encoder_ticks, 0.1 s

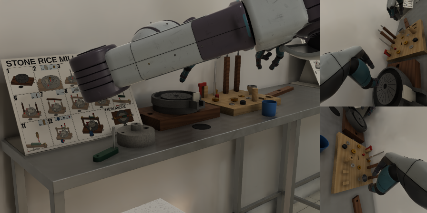R joints 116 87 -96 111 85 -35 -34, 692 -482 168, 39 -22 -90, 62 78 7, 17, tips 21 31 153, 23 84 154, 9 54 93. L joints 91 42 -72 123 27 -55 31, 714 -23 179, 50 -6 -86, -55 75 -37, 24, tips 21 -28 153, 22 -89 155, 8 -54 93. Torso joints 430. Base. Camera -373 957 419, 76 -60 -25, -62 -78 0
3372,3032,952,3313,3018,1649,1661,17,21,31,153,23,84,154,9,54,93,3085,2527,1226,3445,2355,1417,2398,24,21,-28,153,22,-89,155,8,-54,93,430,0,0,2048

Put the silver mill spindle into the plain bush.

3372,3033,952,3313,3019,1648,1659,17,22,31,153,23,83,155,9,54,93,3114,2451,1185,3389,2351,1430,2334,13,22,-35,152,23,-80,154,8,-54,91,430,0,0,2048
